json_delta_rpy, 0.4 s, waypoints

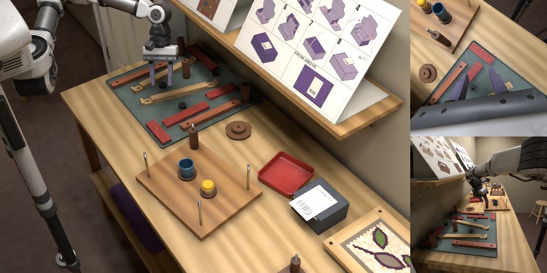R 620 -65 968, -27 -35 -90, -78 63 -1, 46. Base. Camera 49 -1279 2018, 37 61 -70, 83 -55 -4

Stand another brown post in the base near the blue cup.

{"arm": {"position": {"x": 38.3, "y": 91.2, "z": -17.3}, "rotation": {"roll": -3.9, "pitch": 3.4, "yaw": 29.4}}, "base": {"forward": -0.2, "left": 0.0, "turn_left": 0.0}}
